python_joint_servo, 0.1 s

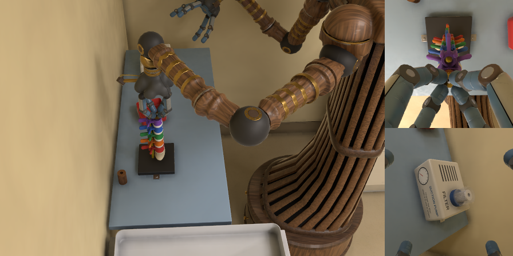R joints 80 23 -55 124 69 -88 46, 646 -328 199, 63 59 -50, 73 -66 16, 195, tips 0 -110 179, 109 0 179, 0 109 179, -109 0 179. L joints 57 90 -82 103 92 -97 -170, 676 326 260, 0 0 -100, 81 -59 0, 10, tips 0 14 176, 16 0 177, -1 -16 176, -17 1 176. Torso joints 353. Base. Camera 413 1451 1328, 9 -70 -71, -99 -12 0
right.servo_j([1.392, 0.407, -0.952, 2.161, 1.205, -1.530, 0.804])
right.gripper.move(0.195)
right.move_thumb(0.000, -0.110, 0.179)
right.move_index(0.109, 0.000, 0.179)
right.move_middle(0.000, 0.109, 0.179)
right.move_ring(-0.109, 0.000, 0.179)
left.servo_j([0.993, 1.577, -1.434, 1.795, 1.609, -1.700, -2.968])
left.gripper.move(0.010)
left.move_thumb(0.000, 0.014, 0.176)
left.move_index(0.016, 0.000, 0.177)
left.move_middle(-0.001, -0.016, 0.176)
left.move_ring(-0.017, 0.001, 0.176)
torso.move(0.353)
base.move(0.000, 0.000, 0.000)

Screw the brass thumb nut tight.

left.servo_j([0.992, 1.578, -1.434, 1.796, 1.607, -1.700, -2.972])
left.gripper.move(0.000)
left.move_thumb(0.000, 0.008, 0.171)
left.move_index(0.002, 0.000, 0.167)
left.move_middle(0.000, -0.002, 0.166)
left.move_ring(-0.002, 0.000, 0.167)
